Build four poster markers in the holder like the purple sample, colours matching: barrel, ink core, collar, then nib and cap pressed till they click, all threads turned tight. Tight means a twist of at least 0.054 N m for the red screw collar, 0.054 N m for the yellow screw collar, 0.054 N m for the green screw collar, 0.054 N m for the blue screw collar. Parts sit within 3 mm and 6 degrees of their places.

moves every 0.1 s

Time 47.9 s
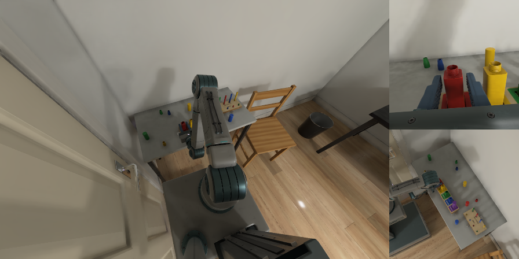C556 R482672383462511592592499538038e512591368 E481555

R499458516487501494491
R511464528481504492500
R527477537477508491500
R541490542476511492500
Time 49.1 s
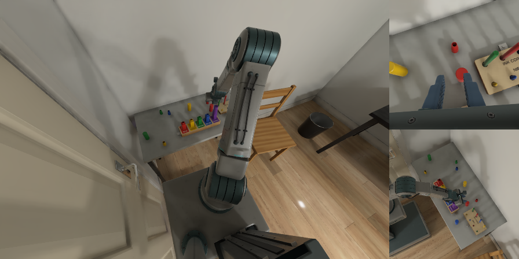C555 R534661425493585553599499514029e540542339 E481555

R554501530478489496500e539528517
R553500530478487495500e528535523
R549499530478487494500e519543530
R546499528480489494500e512548532
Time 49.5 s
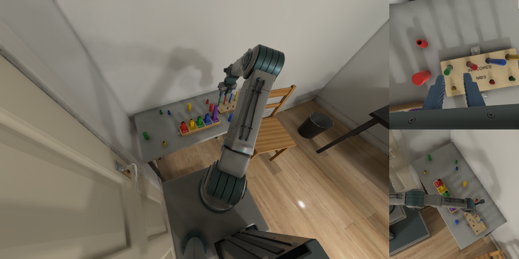C555 R555660437493597522595500532029e553556348 E481555

R542499525483492494500
R536499522485494494500
R531498518488497495500
R523499514492499496500
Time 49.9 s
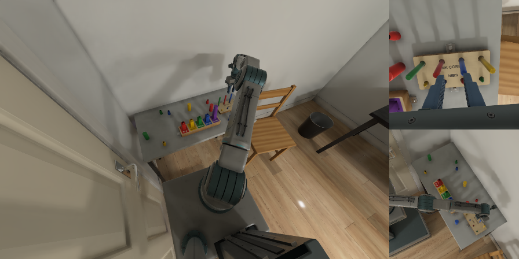C556 R569660445498600502592501538029e554578360 E481555

R513499507496500497500
hold
R500499500500500500500
hold
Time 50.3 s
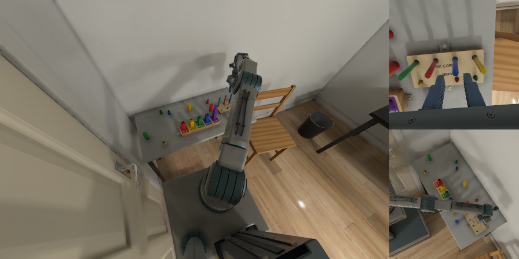C555 R571660447500600500592500539029e554585363 E481555

hold
R500508501
R501517500
R502521500
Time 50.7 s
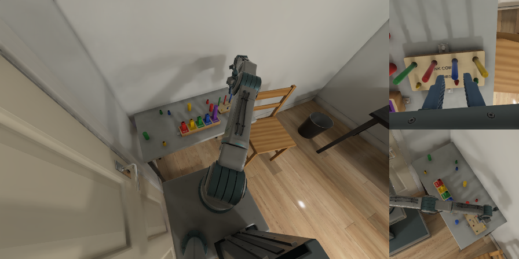C555 R571663447500600500592500539029e554587363 E481555

R501518500
R500510500
hold
hold
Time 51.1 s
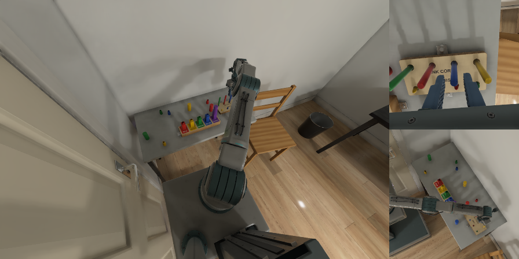C556 R572668447500600500592500539029e554589364 E481555

R500500500500500500481
hold
hold
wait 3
R500490500
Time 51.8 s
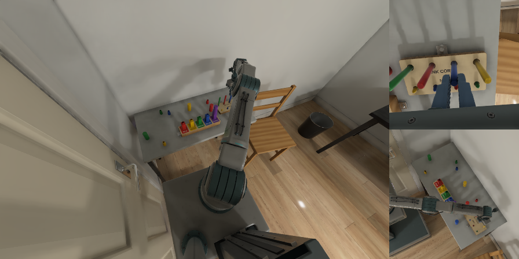C555 R572668447500600500592500539011e554589364 E481555

R500477500
R500458500
R500445500
R500437501
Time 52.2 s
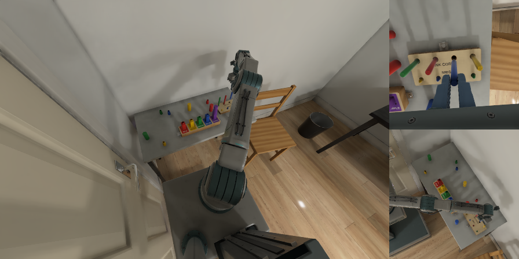C555 R572653447500600500592500539011e554583362 E481555

R498437498
R488446488
R475457475
R463474463
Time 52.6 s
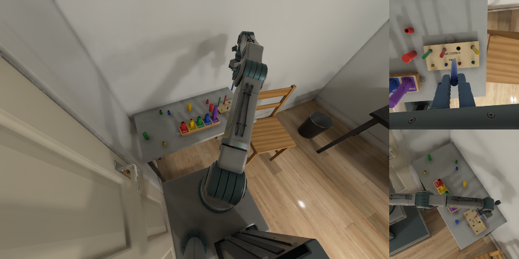C556 R567631442500600500592500539011e551567356 E481555

R457488456
R454497453
R453498452
R453497452
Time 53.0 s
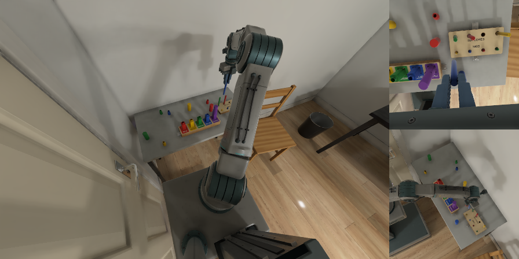C555 R548627424500600501592500538011e543544340 E481555

R454497453
R454498453e484472466
R455502454
R464517462
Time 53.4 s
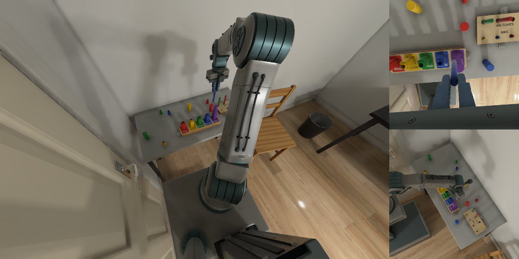C555 R532627407500600500592500538011e536531326 E481555

R474532473
R486536487
R496529496
R500516499
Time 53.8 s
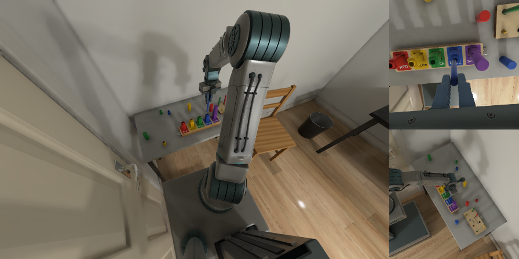C556 R522639397500600500592500538011e533532326 E481555

hold
R500500500
hold
hold
R501502499
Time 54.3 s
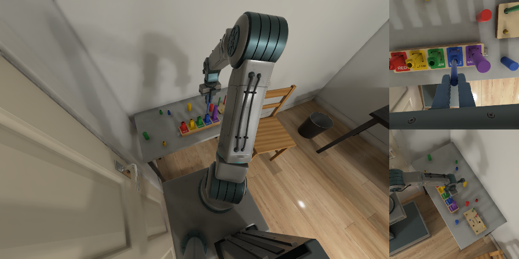C555 R522641397500600500592500538011e533532327 E481555

R502504498
R502505498501500499500
R502505499
R500507500
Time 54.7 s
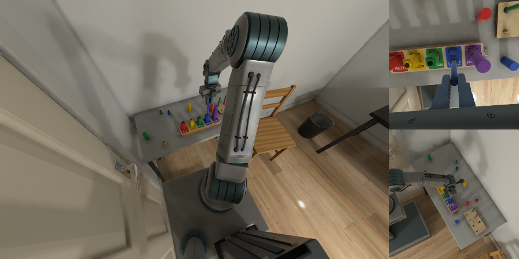C555 R523643397501600501592499538011e533532328 E481555

R500511500
R500520500
R500528500
R500535500
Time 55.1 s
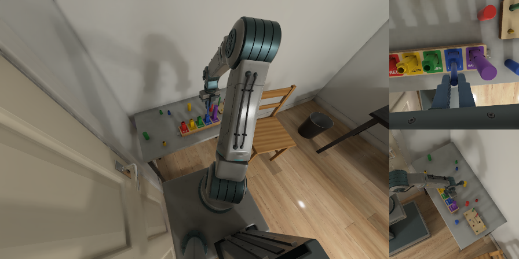C555 R523651397501600501592499538011e533535332 E481555

R500537499
R500534499
R500528499
R500516500
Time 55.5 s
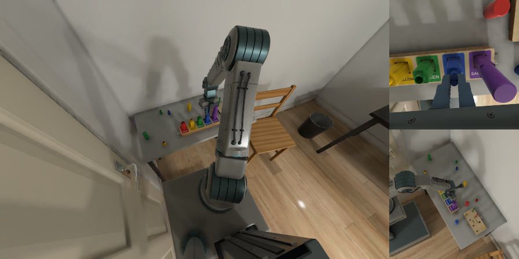C556 R523666396501600500592499538011e533541339 E481555

hold
R500500500
hold
R500500500500500500513
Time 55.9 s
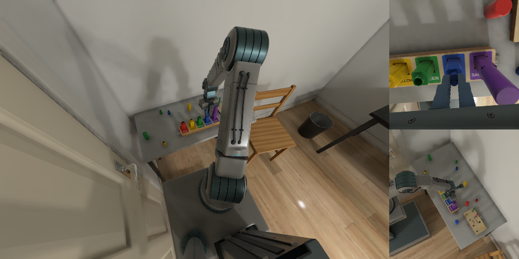C556 R523666396501600501592499538012e533542340 E481555

hold
hold
hold
hold
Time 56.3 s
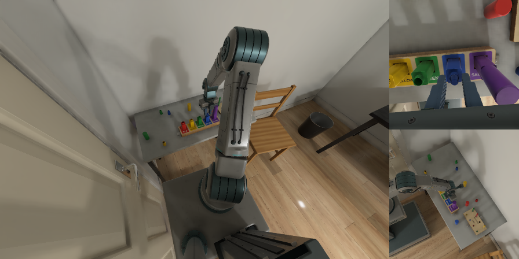C555 R523666396501600501592499538024e533542340 E481555

hold
hold
hold
hold
hold
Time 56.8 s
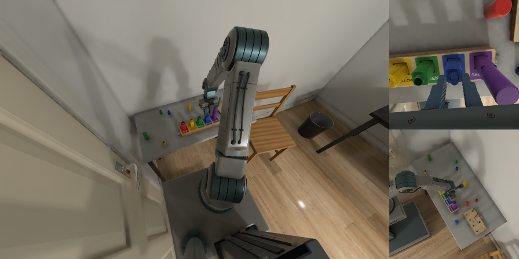C555 R523666396501600501592499538024e533542340 E481555

R500489500
R500476501500500500504
R504460507
R510453516
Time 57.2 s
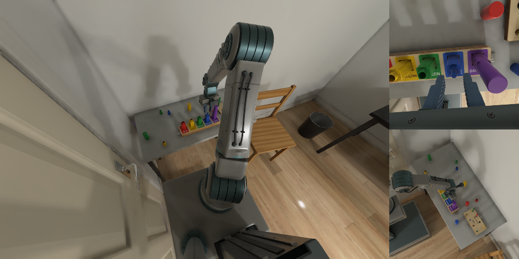C555 R524657397501600501592499538028e533538336 E481555

R520466533
R528488547499500501500
R533509554
R534519554
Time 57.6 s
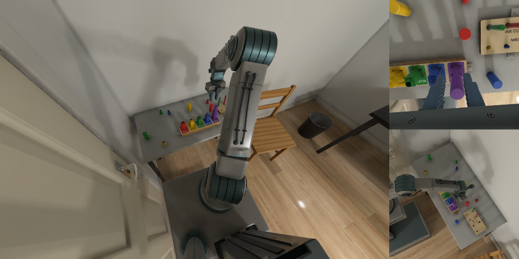C556 R534650414500600500592500538028e539544341 E481555

R533523551
R530523549
R524520539
R517514527
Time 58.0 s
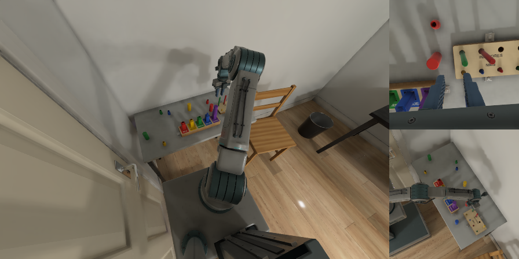C556 R546658433500600499592501538028e544562355 E481555

R508506513
hold
hold
R500500500
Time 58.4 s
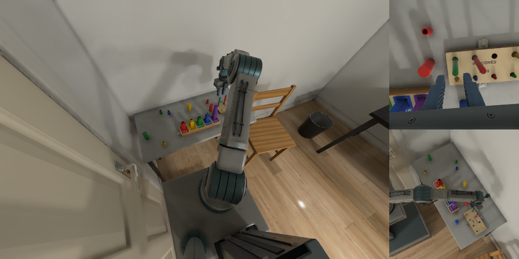C555 R548660437500600500592500539028e545566357 E481555

R500502500
R501510500
R502518499
R502521499
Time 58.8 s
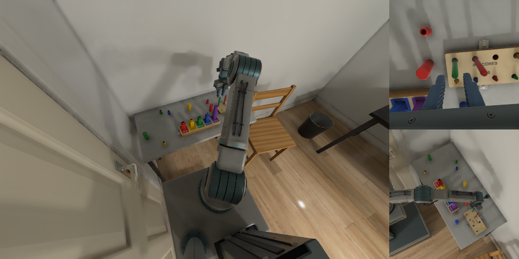C555 R548663437500600500592500539028e545568358 E481555

R501518500
R500510500
hold
hold
